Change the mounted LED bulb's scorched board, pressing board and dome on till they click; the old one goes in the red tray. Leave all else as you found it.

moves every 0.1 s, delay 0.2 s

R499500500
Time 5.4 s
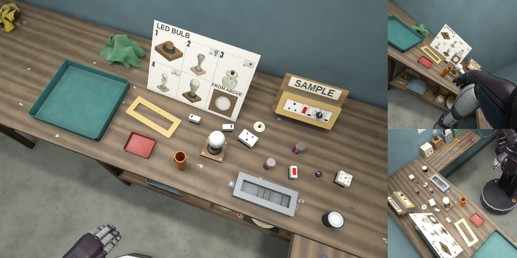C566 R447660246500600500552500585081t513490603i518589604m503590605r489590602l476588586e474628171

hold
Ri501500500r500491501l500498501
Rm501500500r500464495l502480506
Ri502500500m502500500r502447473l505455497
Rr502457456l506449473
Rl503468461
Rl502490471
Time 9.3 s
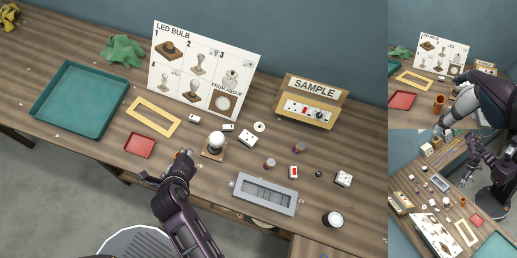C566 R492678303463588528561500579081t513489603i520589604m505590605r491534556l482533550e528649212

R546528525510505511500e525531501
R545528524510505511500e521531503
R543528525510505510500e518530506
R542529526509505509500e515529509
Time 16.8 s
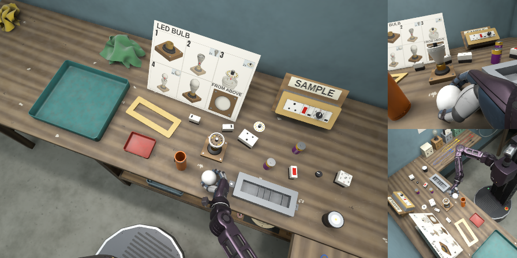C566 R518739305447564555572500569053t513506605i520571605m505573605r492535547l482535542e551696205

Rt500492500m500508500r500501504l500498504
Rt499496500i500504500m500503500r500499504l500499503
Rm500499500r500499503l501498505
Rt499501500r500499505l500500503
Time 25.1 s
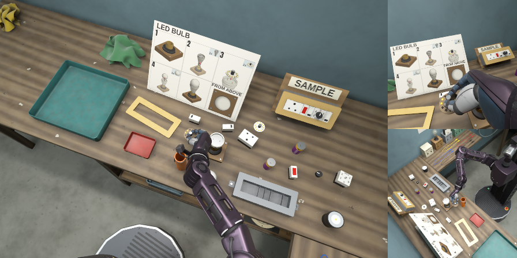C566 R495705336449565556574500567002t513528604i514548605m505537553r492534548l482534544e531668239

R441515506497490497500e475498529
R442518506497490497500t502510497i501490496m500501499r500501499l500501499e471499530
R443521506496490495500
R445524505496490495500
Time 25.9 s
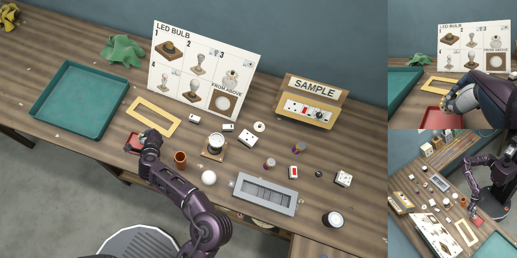C566 R452721340444575536554500584003t513528604i513548605m506538553r492535547l482535543e510671261

R492531501496497493500
R498524500497499494500e496516509
R501516498498500496500e502514505
R503511497
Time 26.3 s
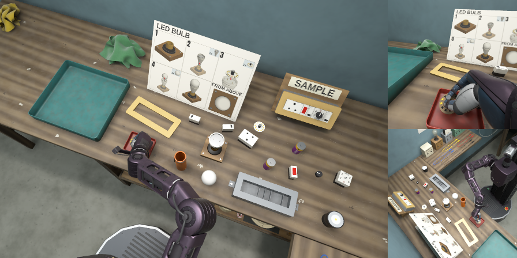C566 R445735340450582527548500588003t513528604i513548605m506538553r492535547l482535543e504677266

R503505498
R501502499
hold
hold
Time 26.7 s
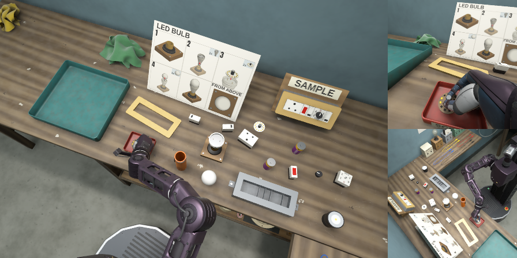C566 R446738340452584526548500588003t513528604i513548605m506538553r492535547l482535543e505680267

R499500499
Rt501508498i501493498r500501500
Rt500503499i500498499
Rt500499500i500501500r500499500
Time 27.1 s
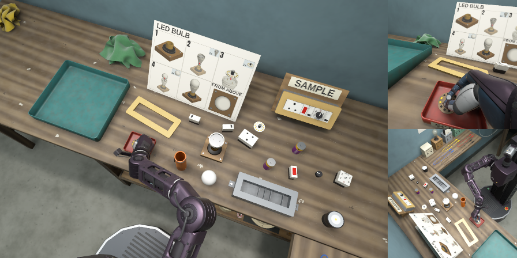C566 R446739339452584526548500588003t513528604i513548605m506538553r492535547l482535543e505680267

Rt500497500i500503500r500499500
Rt500495500i499504500
Rt500486500i499515500m500499504r500500503l500499503
Rt500489500m500499503r500499503
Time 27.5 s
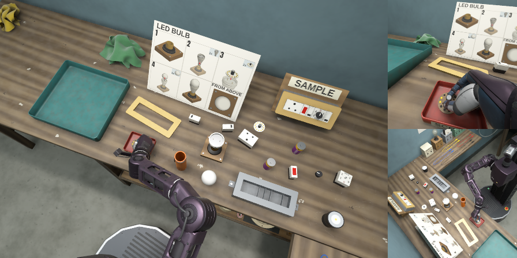C566 R446739339452584526548500588006t513526604i513550605m506538553r492535547l482535543e505680267

Rm500499506r500499506l501498505
Ri500503500m500500505l500500503
Rm500500505l500500502
Rm500500504r500500502l500500501
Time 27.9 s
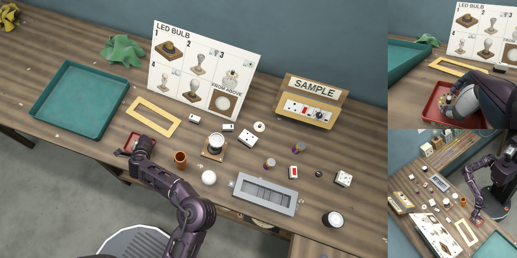C566 R446739339452584526548500588024t513514604i512564605m506537558r492534552l482533547e505680267

Rr500500502l501499502
R499498500
R500493501
R500486502
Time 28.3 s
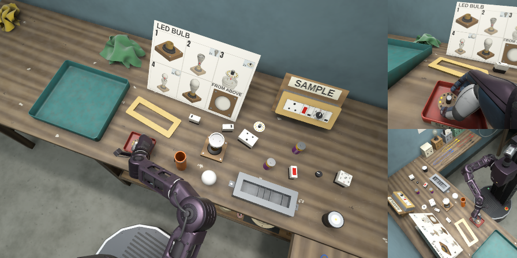C566 R446739339452584526548500588024t513514604i512564605m506537562r492534555l482533549e505680267

R504475504502500503500
R510468507503500506500
R521466513505500509500
R530468518507499511500
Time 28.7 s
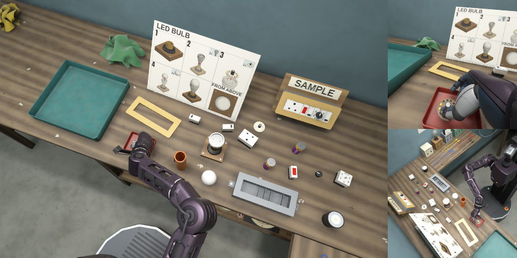C566 R448730341449582528548500588024t513514604i512564605m506537562r492534555l482533550e507676265

R537472522507499512500
R539476523506499510500
R537480523504499508500
R533482521504500506500
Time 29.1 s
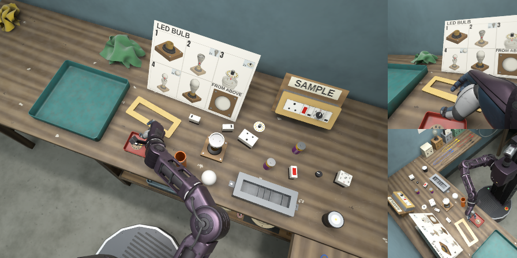C566 R460719350438571533547500588024t513514604i512564605m506537562r492534555l482533550e516678260

R524487515
R515493509502500502500e501503501
R507496505
R502498502
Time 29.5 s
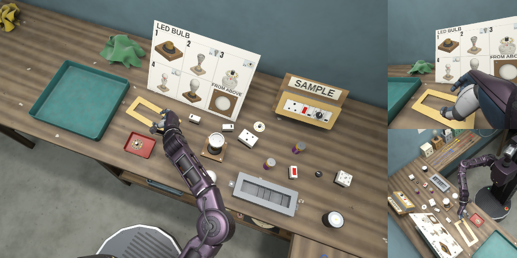C566 R470714356433566535547500588024t513514604i512564605m506537562r492534555l482533550e518680259

hold
hold
hold
hold
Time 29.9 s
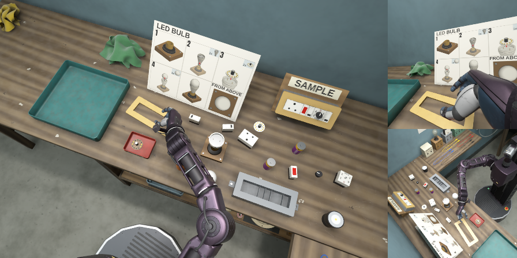C566 R471713357433565535547500588024t513514604i512564605m506537562r492534555l482533550e518680259

R498500499
hold
hold
R499500500
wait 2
B502498499
B507492497
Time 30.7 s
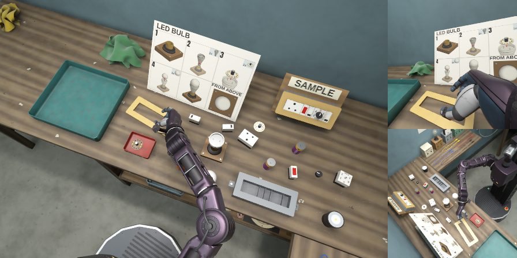C566 R471714357433565535547500588024t513514604i512564605m506537562r492534555l482533550e518680259

B514482494
B521472491
B528464488
R502500499 B533458486
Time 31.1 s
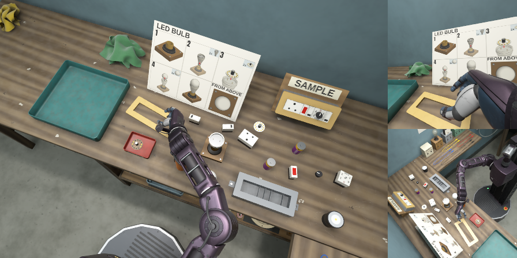C566 R478713357434566536548499588024t513514604i512564605m506537562r492534555l482533550e527680259

B537452484
B540449483
B542447482
B541447482
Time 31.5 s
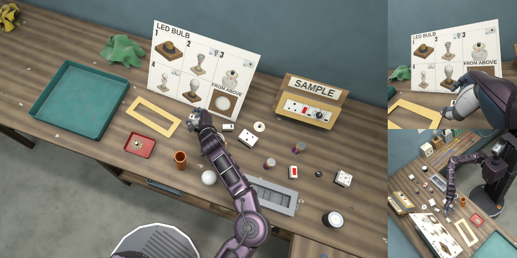C566 R508714358435566539551500586024t513514604i512564605m506537562r492534555l482533550e554680257

B539449483
B536454484
B532460486
B526467489
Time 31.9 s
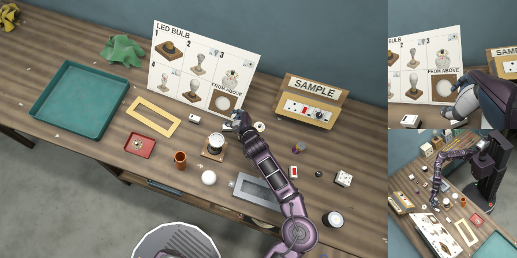C566 R544714356437565542556500583024t513514604i512564605m506537562r492534555l482533550e583680254

B520475492
B512484495
hold
hold
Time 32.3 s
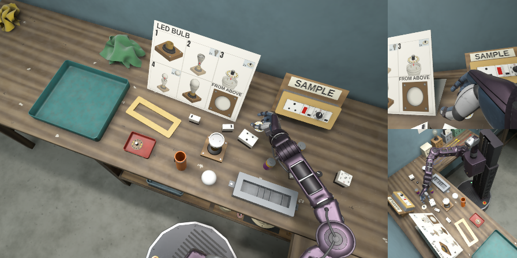C566 R565714355438565544558500581024t513514604i512564605m506537562r492534555l482533550e598680252

hold
hold
hold
hold
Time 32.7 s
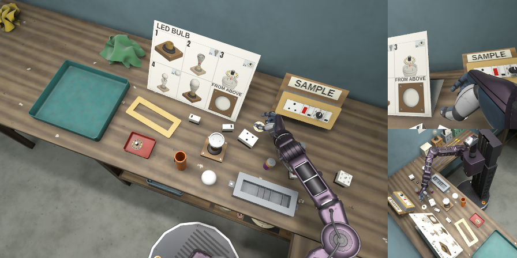C566 R565713355439566544558499581024t513514604i512564605m506537562r492534555l482533550e598680252

hold
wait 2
R504504499
R511509499501500501500
R521516498
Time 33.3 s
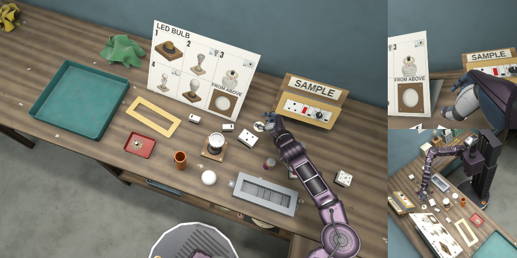C566 R566714355439565544558500581024t513514604i512564605m506537562r492534555l482533550e599680252

R528522498
R530527499499500499500
R528529501498500498500
R517524502498500498500
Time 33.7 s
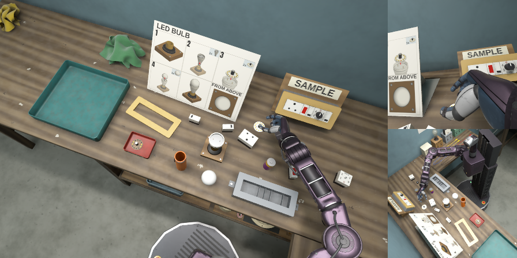C566 R575720354438565545558500581024t513514604i512564605m506537562r492534555l482533550e603687250

R507517503
R500508502499500499500
hold
R499500500
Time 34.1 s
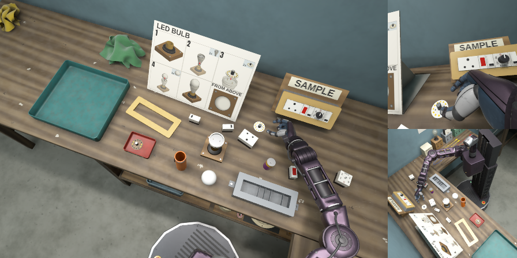C566 R581729355439567543558500581024t513514604i512564605m506537562r492534555l482533550e604693251

hold
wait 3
R492507505t499505500i500495500
R486515510500501499500
R482521513t500505500i500494500
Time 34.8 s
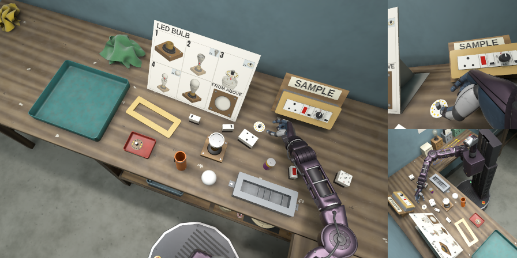C566 R580730356440567543558500581023t513515604i512563605m506537562r492534555l482533550e603694252

R483520512t500504500i500494500
R488517509t500504500i500494500
R491513506t500504500i500494500
R495506503t500504500i501494500
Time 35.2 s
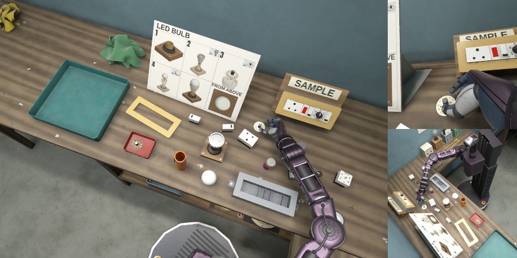C566 R574738360440568543559500581013t512520604i512556606m506537562r492534555l482533550e598697257

Rt500504500i501494500
Rt500504500i501494500
Rt500504500i500494500
Rt500504500i500494500
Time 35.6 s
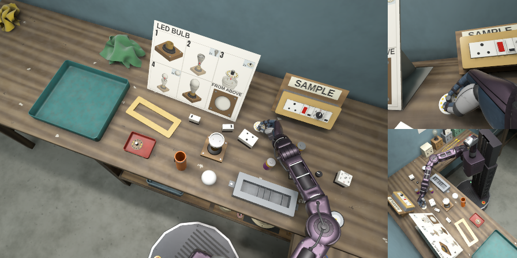C566 R573740361440568543559500581005t513525604i513549606m506537562r492534555l482533550e597698258

Rt500503499i500496498
Rt501507497i502492496m500500498r500500498l500500499
Rt501510497i502491496m500500497l500500498
Rt501513497r500500497
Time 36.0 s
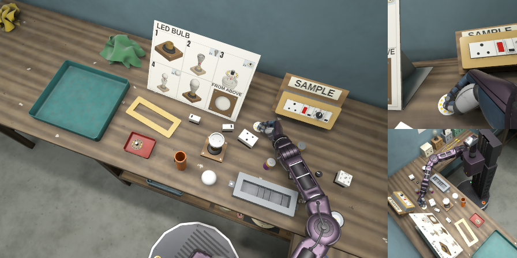C566 R573740361440568543559500581004t512525605i514546606m506537562r492534555l482533550e597698258

R499500500i501490497m500500497l501500498
Ri501489496m500500497r500500498l501501498
hold
Rt501510498i502487496m500500497r500500498l500500498
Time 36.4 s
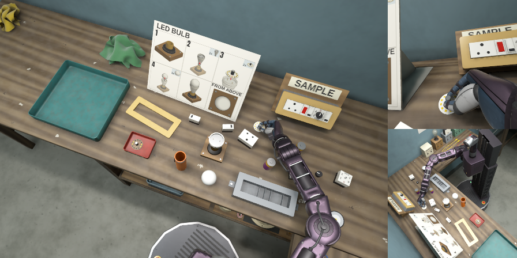C566 R573740361440568543559500581002t512528604i513547606m506537559r492534552l483533547e597698258

hold
Ri502488496m500500498r500500498l500500498
R499496499m500500498r500500498
R499488499501501501500
R497474499502503502500
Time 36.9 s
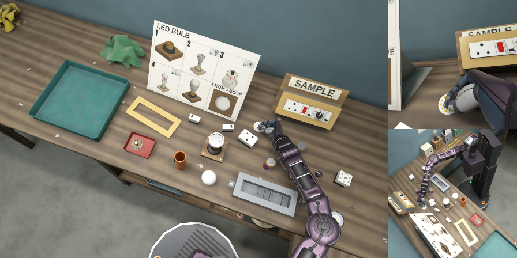C566 R573740361440568543559500581002t512527605i513547606m506537555r492534550l482533545e597698258

R493460499503506503500t502511496m500501499r499501499l500501499
R486451498503509503500
R478447498502511502500
R472449497501511501500e485462500
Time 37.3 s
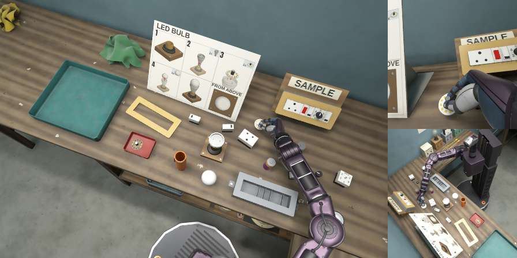C566 R572729361441565548563500578003t512527605i513546606m506537553r492534548l482534544e597689256

R468453497500510500500t502511497r500501499l500501499
R470463498499508499500
R475475499498506499500
R485486499499504499500
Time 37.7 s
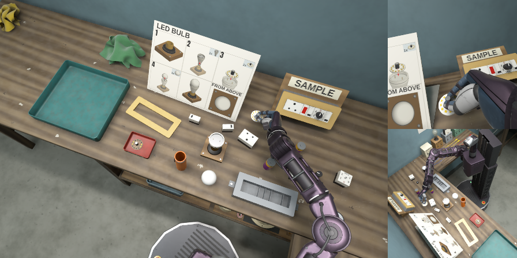C566 R562710360448563557574500568003t512527605i513546606m506538553r491535548l482535543e590675256

R492494499
hold
hold
hold
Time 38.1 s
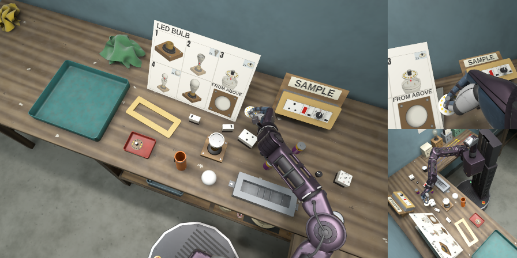C566 R557705360451565559577499564003t512526605i513546606m506538553r492535547l482535542e587672257

B499500500
B492502499
R499499499 B479507496
B464512493
